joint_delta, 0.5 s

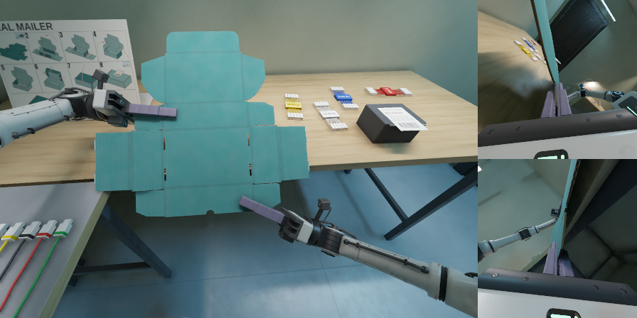R joints 30 42 -76 86 17 52 -103, 415 -8 726, 27 91 32, 66 7 -75, 3. L joints 85 40 -107 42 8 89 -54, 585 186 883, -1 -100 -8, -61 -6 79, 2. Torso joints 190. Base. Head 1 46. Camera 150 1 1160, 70 1 -72, 2 -100 0

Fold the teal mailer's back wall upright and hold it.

R513610489678569335636497 L481505535523467459335498 B500500500 E501500
